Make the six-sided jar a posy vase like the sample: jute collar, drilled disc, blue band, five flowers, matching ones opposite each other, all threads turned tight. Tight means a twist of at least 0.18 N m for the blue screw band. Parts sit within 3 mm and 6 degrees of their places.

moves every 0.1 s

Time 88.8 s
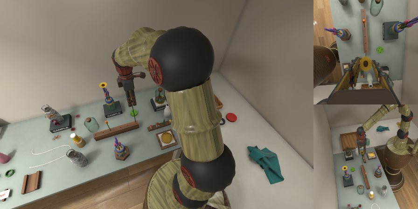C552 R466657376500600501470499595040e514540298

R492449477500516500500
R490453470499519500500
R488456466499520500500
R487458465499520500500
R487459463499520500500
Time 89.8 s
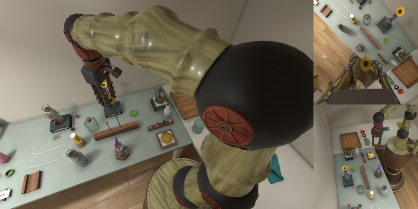C552 R452615341500600501537499593040e529531271

R485480457499518500500
R488495466499514500500
R493507478498509501500
R498512490498505501500
R500509497
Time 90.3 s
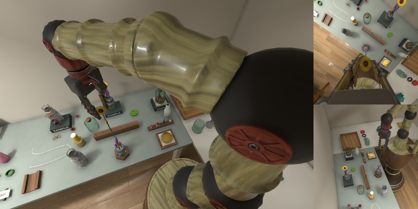C552 R448616328500600500554500584040e532531268

R501505499
R502502499
R502500499
hold
hold
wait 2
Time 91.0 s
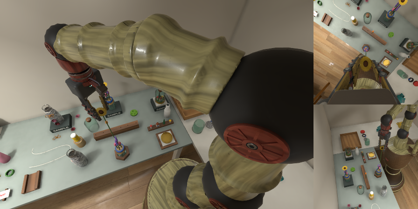C552 R447617328500600500554500584040e532531268

hold
R503498500
hold
hold
hold
R501510500
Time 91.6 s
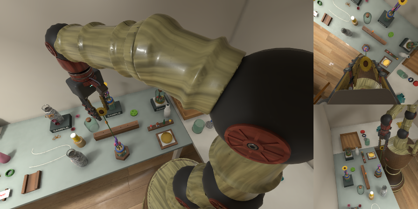C552 R448617328500600500554500584040e532531268

R501522500
R501533500
R502536500
R502538499
R502536499
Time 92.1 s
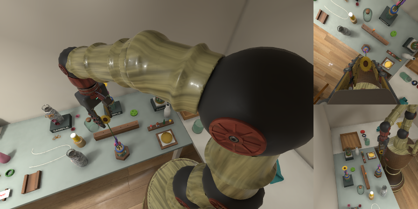C552 R448634328500600500554500584040e529532270

R502530499
R502522500
R501512500
R501506500
R502503499
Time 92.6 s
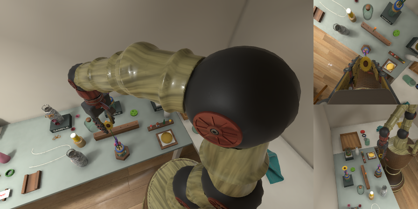C552 R447645328500600500554500584040e526533272

hold
R502500500
hold
hold
hold
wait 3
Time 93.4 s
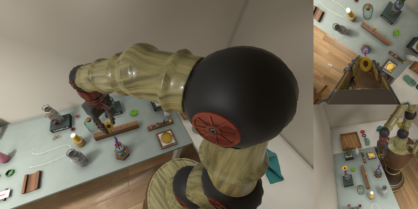C552 R448646328500600500554500584040e526533273

R502504499
R502511499
R502513499
R501509500
R501507500
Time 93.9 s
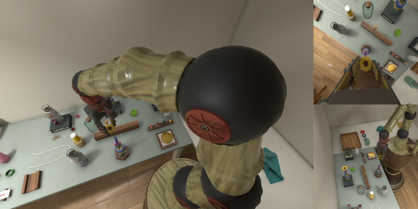C552 R448651328500600500554500584040e524534274

R502507499
hold
R502500500
hold
hold
R501509500
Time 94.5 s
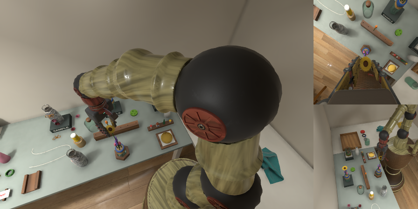C552 R448653328500600500554500584040e523534274

R501520500
R502530500
R501533501500500500500
R501533501
R501528501500500500500
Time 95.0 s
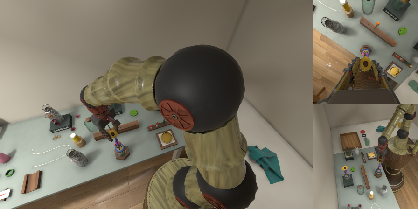C552 R447667328500600499554500584040e516536279

R502520500
R502513500500500500528
R502506499
hold
hold
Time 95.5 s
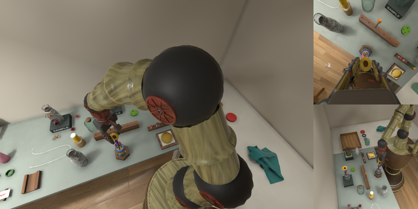C552 R448674328501600499554500584040e513538282

hold
hold
hold
hold
hold
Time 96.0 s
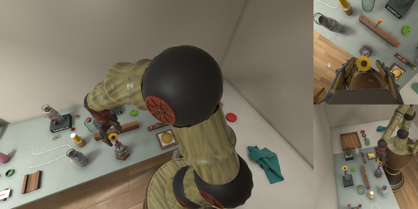C552 R448674328501600499554500584068e513538282

hold
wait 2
R502498500500500501520
hold
hold
R501499500
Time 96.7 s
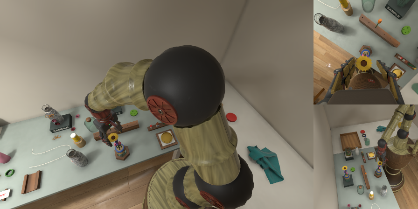C552 R448674328500600499554501584078e513538282

hold
hold
hold
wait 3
R502485499500500500540
R503471498500500500540
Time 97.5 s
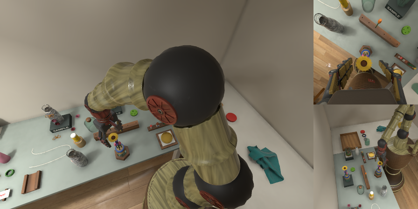C552 R448673328500600499554501584088e514538281

R507457495501500500540
R514451490500500500540
R522452484500500500540
R527457481500500500536
R525467482
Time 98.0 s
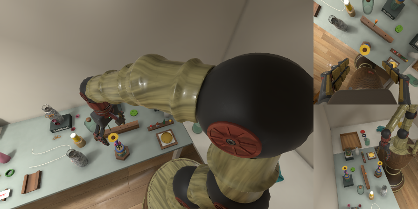C552 R455651323500600500554500584112e531533268

R520476486
R513485491
R508491495499500499500
R504495497
R504496498
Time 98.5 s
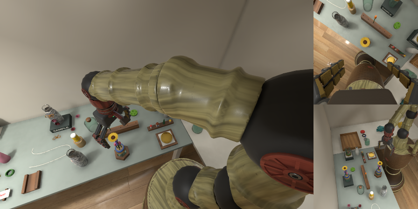C552 R461644319500600500554500584132e539533263

hold
hold
hold
hold
hold
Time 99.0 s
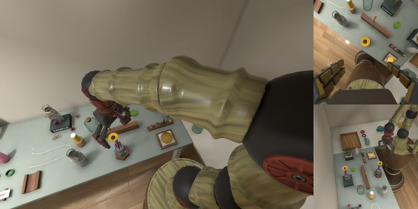C552 R461643318500600500554500584132e539533263

hold
hold
hold
hold
hold
